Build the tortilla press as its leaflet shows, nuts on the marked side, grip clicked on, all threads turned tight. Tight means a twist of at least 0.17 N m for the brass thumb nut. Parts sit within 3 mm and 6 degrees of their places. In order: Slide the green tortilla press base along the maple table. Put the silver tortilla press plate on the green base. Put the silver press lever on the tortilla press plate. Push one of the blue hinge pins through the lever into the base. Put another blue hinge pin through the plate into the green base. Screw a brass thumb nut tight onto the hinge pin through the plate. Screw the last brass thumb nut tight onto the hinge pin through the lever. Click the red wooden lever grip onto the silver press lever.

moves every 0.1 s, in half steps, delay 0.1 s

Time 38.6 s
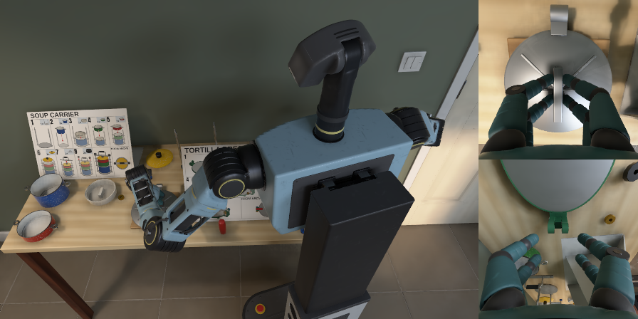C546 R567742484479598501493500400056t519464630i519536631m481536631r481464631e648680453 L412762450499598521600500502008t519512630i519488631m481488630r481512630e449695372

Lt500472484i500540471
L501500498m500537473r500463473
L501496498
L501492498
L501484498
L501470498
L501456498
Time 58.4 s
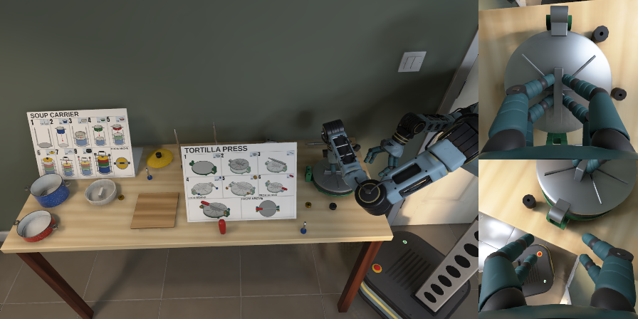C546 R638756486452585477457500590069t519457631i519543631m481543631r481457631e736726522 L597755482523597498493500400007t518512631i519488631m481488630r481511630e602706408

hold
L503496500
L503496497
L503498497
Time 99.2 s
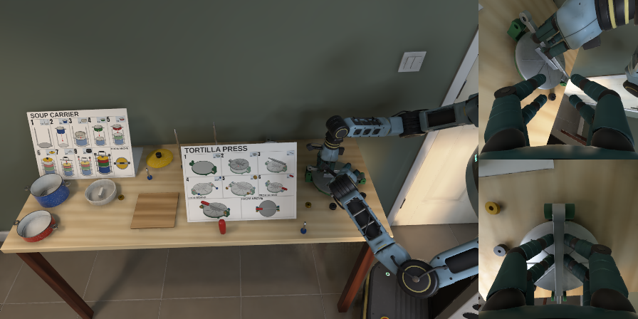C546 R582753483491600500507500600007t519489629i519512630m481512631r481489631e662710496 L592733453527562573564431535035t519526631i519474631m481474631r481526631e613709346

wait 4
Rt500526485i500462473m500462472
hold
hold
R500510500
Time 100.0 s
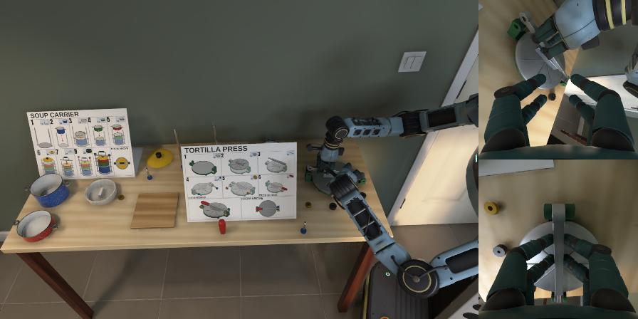C546 R582754483491600500507500600007t519489630i519512630m481512631r481489631e661710496 L592733453527562573564431535035t519526631i519474631m481474631r481526631e613709346

R500508500
R500502500
R500494500
R500486500
R502478500
R502474500
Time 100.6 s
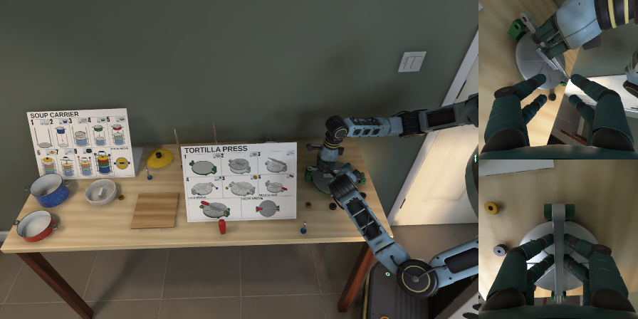C546 R582753483492600500507500600007t519489630i519512630m481512631r481489631e661709496 L592733453527562573563431535035t519526631i519474631m481474631r481526631e613709346

R504472497
R504478499
R504484499
hold
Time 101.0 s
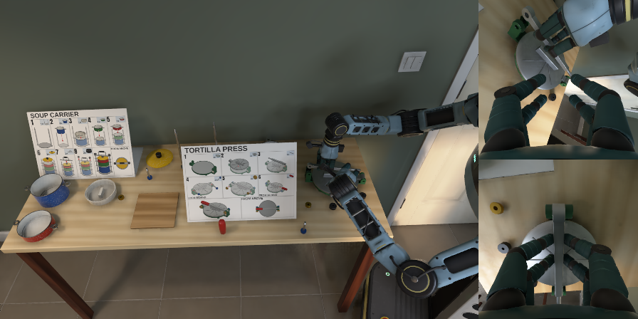C546 R582749483492600501507500600007t519489630i519512630m481512631r481489631e661708496 L592733453527562573563431535035t519526631i519474631m481474631r481526631e613709346

hold
hold
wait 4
R502500500500500498500
R500502500499500496500
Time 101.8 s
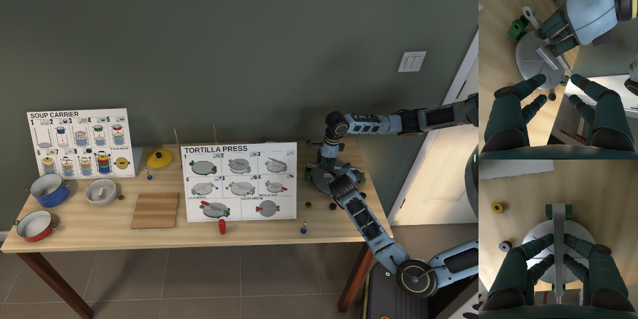C546 R582749483493600500507500600007t519489630i519512630m481512631r481489631e660708496 L592733453527562573563431535035t519526631i519474631m481474631r481526631e613709346

R500504500500500490500
R500504500500500488500
R500504500500500488500
R500502500498500490500
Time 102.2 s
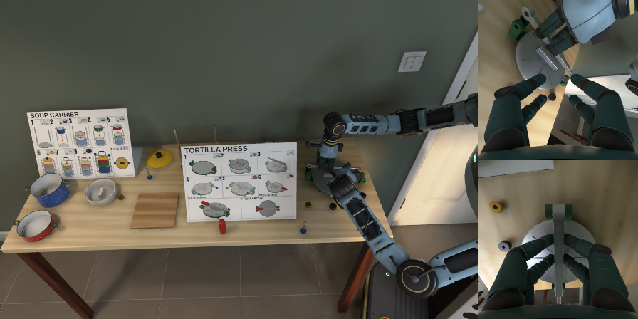C546 R582749483497600500507500600007t519489630i519512630m481512631r481489631e659707495 L592733453527562573563431535035t519526631i519474631m481474631r481526631e613709346

R500500498499500494500
hold
hold
hold
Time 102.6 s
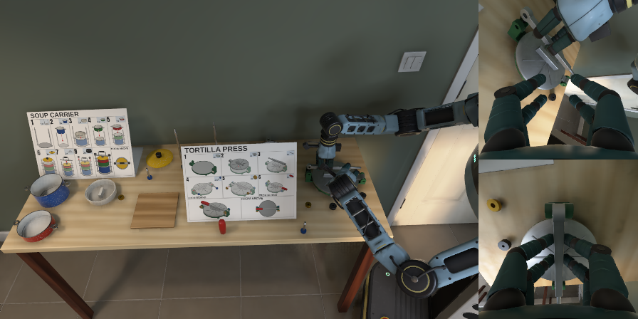C546 R582750483501600500507500600007t519489630i519512630m481512631r481489631e656706494 L592733453527562573563431535035t519526631i519474631m481474631r481526631e613709346

Ri500461471
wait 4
R504500501
R504502501
hold
R504502501
R504502499
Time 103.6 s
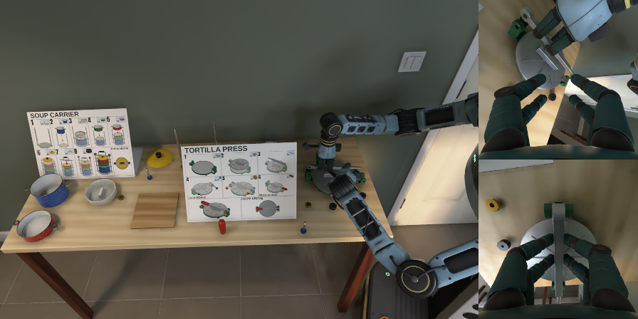C546 R582750483501600500507500600007t519489630i519512630m481512631r481489631e657706494 L592733453527562573563431535035t519526631i519474631m481474631r481526631e613709346

R504504499
hold
R504504501
R504502499
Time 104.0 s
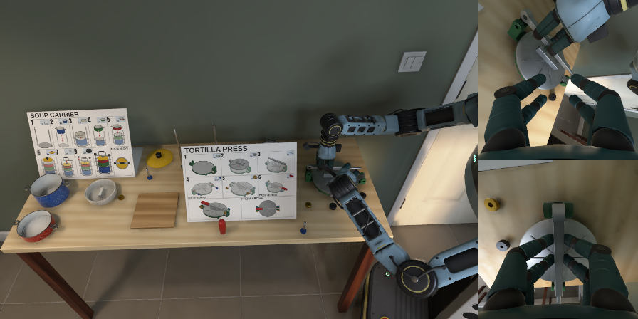C546 R582751483501600500507500600007t519489630i519512630m481512631r481489631e657706494 L592733453527562573563431535035t519526631i519474631m481474631r481526631e613709346

R504502497
R501500496
R501500496
R502500498
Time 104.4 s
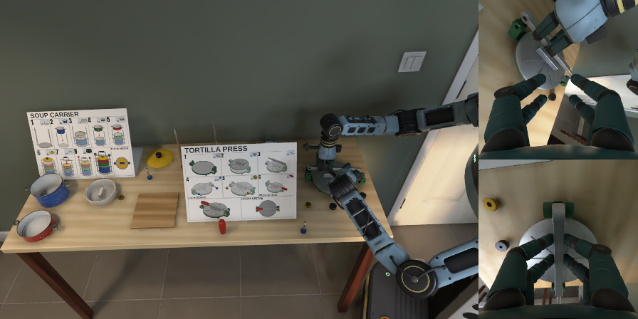C546 R582752483501600500507500600007t519489630i519512630m481512631r481489631e657706494 L592733453527562573563431535035t519526631i519474631m481474631r481526631e613709346

R502500502
R503502504
hold
hold
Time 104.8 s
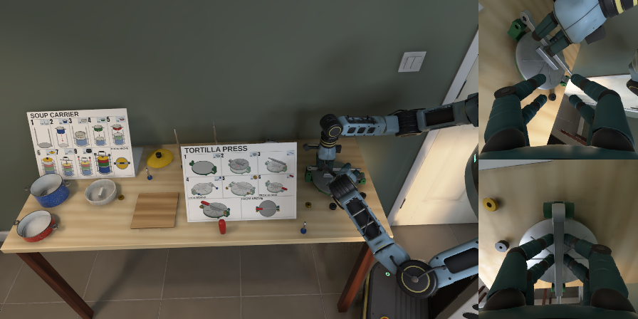C546 R582752483501600500507500600007t519489630i519512630m481512631r481489631e657706494 L592733453527562573563431535035t519526631i519474631m481474631r481526631e613709346

R502502500
hold
R504502497
R504502497
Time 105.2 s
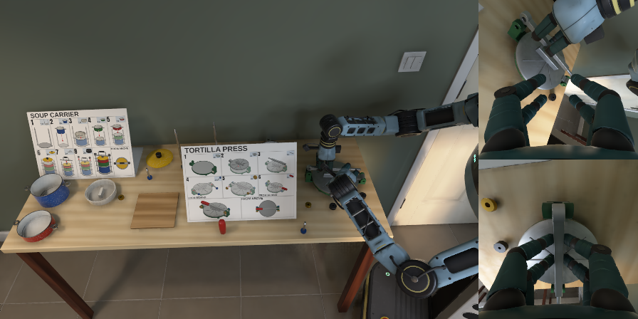C546 R582753483501600500507500600007t519489630i519512630m481512631r481489631e657706494 L592733453527562573563431535035t519526631i519474631m481474631r481526631e613709346

R504504497
R502504500
R502506500
R502508500
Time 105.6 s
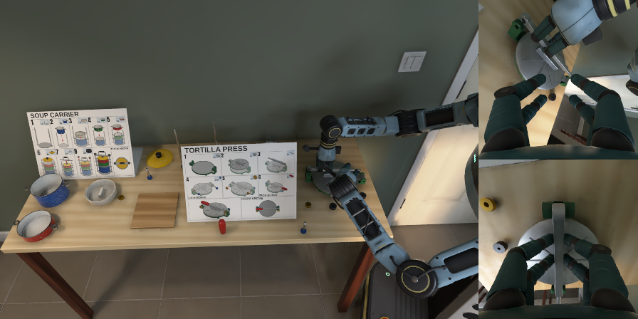C546 R582753483501600500507500600007t519489630i519512630m481512631r481489631e657707494 L592733453527562573563431535035t519526631i519474631m481474631r481526631e613709346

R502512500
R502512500
R502510500
hold
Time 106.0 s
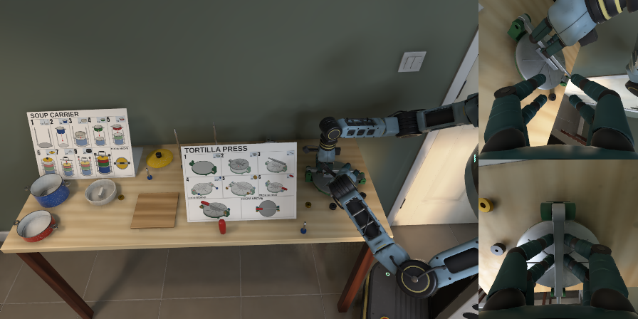C546 R582755483501600500507500600007t519489630i519512630m481512631r481489631e657707493 L592733453527562573563431535035t519526631i519474631m481474631r481526631e613709346

hold
R504502499
hold
hold
hold
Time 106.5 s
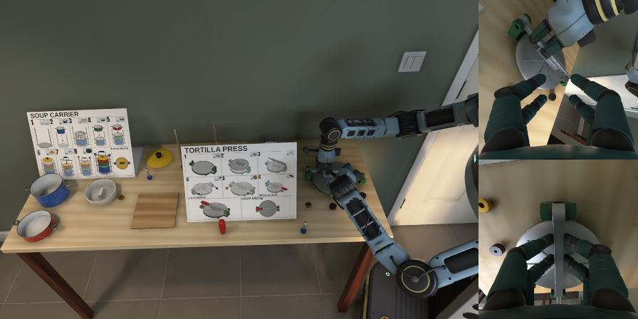C546 R582756483501600500507500600007t519489630i519512630m481512631r481489631e658707493 L592733453527562573563431535035t519526631i519474631m481474631r481526631e613709346

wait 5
R502496500
hold
R500498500
R500498500
hold
hold
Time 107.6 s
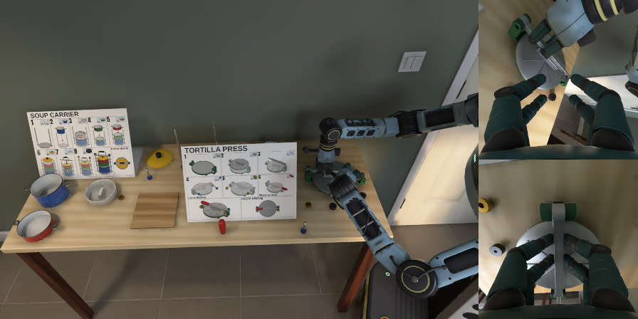C546 R582756483501600500507500600007t519489630i519512630m481512631r481489631e657707493 L592733453527562573563431535035t519526631i519474631m481474631r481526631e613709346

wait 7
R502500500
R502502500
R502504500
R502504500
hold
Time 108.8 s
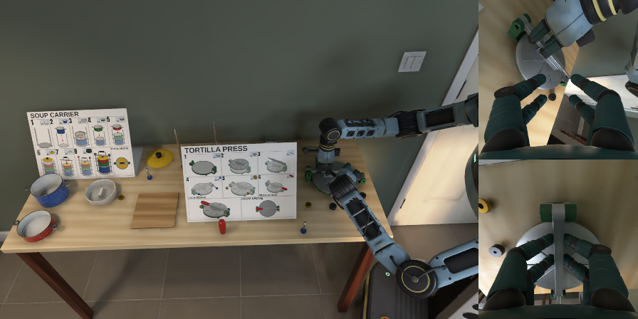C546 R582757483501600500507500600007t519489630i519512630m481512631r481489631e657707493 L592733453527562573563431535035t519526631i519474631m481474631r481526631e613709346

hold
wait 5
Rt500513494i500477488m500478488r500521489
Rt500499500i500499500m500499500r500499500
Rt500498500i500502500m500502500r500498500
